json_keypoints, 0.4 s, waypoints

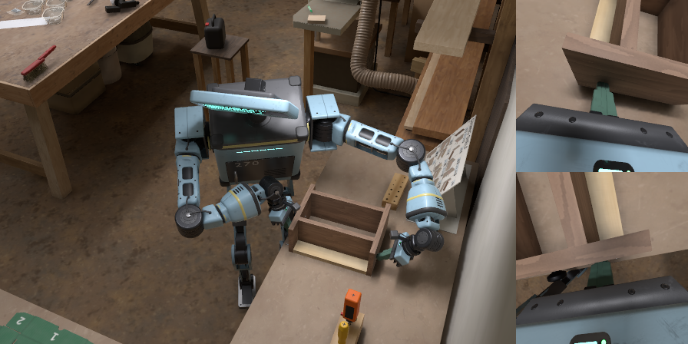R 313 86 846, 16 30 -94, 88 -48 0, 0. L 478 388 842, -31 -61 -73, -89 47 -1, 0. Base. Camera 1567 -68 2312, -73 3 -68, 9 100 -5
{"right": {"points": [293.1, 50.6, 959.0, 304.1, 91.0, 846.1, 321.6, 81.4, 846.1]}, "left": {"points": [515.3, 461.6, 929.6, 468.8, 393.1, 842.2, 486.5, 383.7, 842.4]}, "base": [0.0, 0.0, 0.000]}

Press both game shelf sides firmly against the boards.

{"right": {"points": [289.1, 41.0, 958.6, 302.3, 85.6, 847.6, 320.0, 75.8, 847.6]}, "left": {"points": [520.5, 467.7, 926.6, 472.2, 397.8, 841.2, 489.8, 388.3, 841.3]}, "base": [0.1, -0.1, 0.000]}
